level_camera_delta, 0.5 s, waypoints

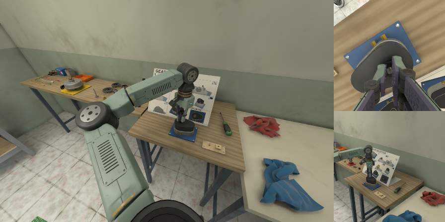R 81 405 446, 0 100 0, -60 0 80, 7. Base. Camera 1357, 0 62 78, 100 0 0

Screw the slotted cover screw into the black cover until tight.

R500500500500500500515 B500500500
